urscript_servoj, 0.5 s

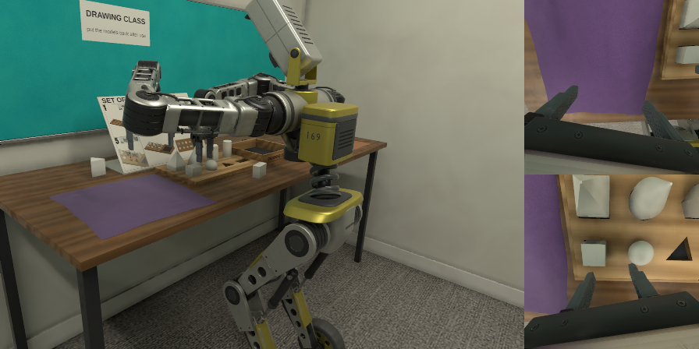R joints 99 -3 -98 88 100 -82 76, 365 97 83, 0 1 -100, 24 -97 -1, 57. L joints 109 80 -90 120 102 -104 25, 339 340 172, 0 0 -100, -29 -96 0, 110. Torso joints 330. Base. Camera -569 989 437, 57 -76 -31, -79 -61 5
servoj([1.7333, -0.0442, -1.7122, 1.5426, 1.7385, -1.4229, 1.3260]) # right
rq_move(123) # right
servoj([1.9012, 1.3917, -1.5778, 2.0975, 1.7856, -1.8148, 0.4334]) # left
rq_move(0) # left
set_torso([0.330])
set_base([0.000, 0.000, 0.0000])

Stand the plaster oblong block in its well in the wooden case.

servoj([1.7529, 0.0803, -1.7141, 1.7645, 1.7257, -1.4116, 1.0514]) # right
servoj([1.9029, 1.3906, -1.5764, 2.0966, 1.7871, -1.8175, 0.4341]) # left
